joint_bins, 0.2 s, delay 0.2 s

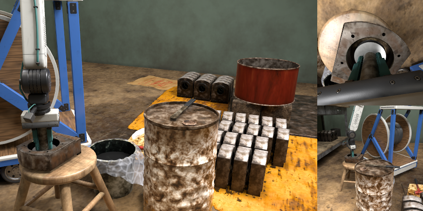R joints 102 93 67 0 19 0, 112 -627 339, 0 0 -100, -98 20 0, 30. Camera 68 -1653 807, 39 86 -32, 91 -41 2

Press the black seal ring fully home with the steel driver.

128 132 123 128 128 128 45
